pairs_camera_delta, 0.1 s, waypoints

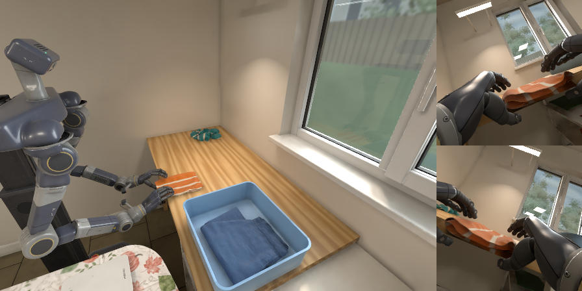R -278 269 1081, 57 10 81, 46 -86 -21, 70, tips 15 5 124, 21 89 126, 4 89 126, -13 90 122, -28 92 108. L -330 216 1185, 88 42 21, -46 86 21, 70, tips 15 -4 125, 21 -89 125, 4 -89 125, -13 -90 121, -28 -91 108. Base. Camera 1542, 0 -89 -46

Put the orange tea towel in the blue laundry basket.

R: position x=-2 y=-5 z=-3 rotation rx=+0.0 ry=+0.0 rz=+0.1 grip=-1 thumb thumb_x=+0 thumb_y=+0 thumb_z=+0 index index_x=+0 index_y=-1 index_z=+0 middle middle_x=+0 middle_y=+0 middle_z=+0 ring ring_x=+0 ring_y=-1 ring_z=+0 little little_x=+0 little_y=-1 little_z=+0 | L: position x=-2 y=-6 z=-5 rotation rx=+0.0 ry=+0.0 rz=+0.0 grip=-1 thumb thumb_x=+0 thumb_y=+0 thumb_z=+0 index index_x=+0 index_y=+0 index_z=+0 middle middle_x=+0 middle_y=+0 middle_z=+0 ring ring_x=+0 ring_y=+0 ring_z=+0 little little_x=+0 little_y=+0 little_z=+0 | base forward=+0 left=+0 turn_left=+0.0
